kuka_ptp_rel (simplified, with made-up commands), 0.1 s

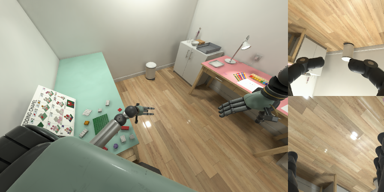R joints -39 134 40 112 -70 27 55, 491 -318 399, 0 0 -100, 0 100 0, 126, tips 0 -75 145, 23 74 147, 0 74 147, -23 74 147. L joints -7 18 -14 111 -10 -61 -50, 546 199 102, 63 -6 -77, -7 99 -13, 35, tips 0 28 129, 23 -101 131, 0 -25 131, -23 -101 131. Torso joints 856. Base. Head 20 49. Camera 127 25 799, 62 22 -75, 34 -94 0

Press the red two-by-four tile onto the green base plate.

R: PTP_REL {A1 0.03, A2 -0.05, A3 -0.03, A4 0.02, A5 -0.01, A6 -0.01, A7 -0.03}
L: PTP_REL {A1 0.01, A2 0.06, A3 -0.09, A4 0.03, A5 0.09, A6 -0.02, A7 0.02}
L: GRIP(34.5)
